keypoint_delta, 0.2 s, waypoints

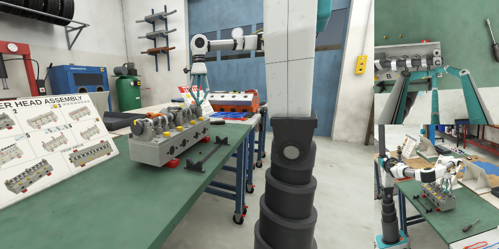R 60 114 955, -1 100 0, 89 1 45, 0, tips 0 -6 198, 6 -6 196, -4 -4 196. Base. Camera 1083, -1 23 97, 100 4 0

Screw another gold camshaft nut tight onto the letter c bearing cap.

R500502503487500519517500487t500515494i482499493m517495493 B500499500
